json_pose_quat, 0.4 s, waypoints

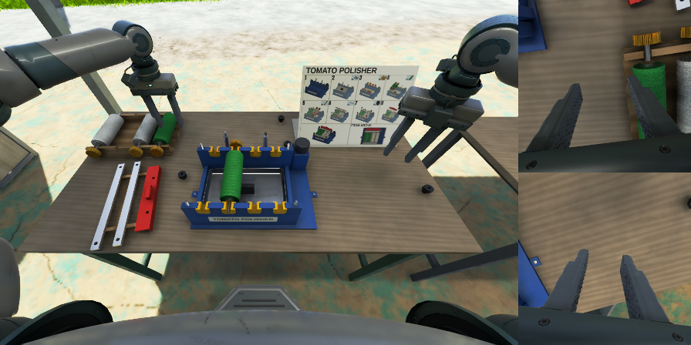R 489 -378 187, 0 0 -100, -46 -89 0, 42. L 693 319 131, -1 -1 -100, -3 100 -1, 60. Base. Head 0 52. Camera 130 -1 566, 61 0 -79, 0 -100 0
{"right": {"position": [0.489, -0.378, 0.187], "rotation": [0.001, -0.971, 0.239, -0.001], "gripper": 0.042}, "left": {"position": [0.693, 0.319, 0.131], "rotation": [0.005, 0.013, -1.000, 0.003], "gripper": 0.060}, "base": [0.000, 0.000, 0.000], "head": [0.001, 0.909]}

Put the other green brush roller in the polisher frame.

{"left": {"position": [0.761, 0.399, 0.091], "rotation": [0.002, 0.020, -1.000, 0.000]}, "head": [0.003, 0.909]}
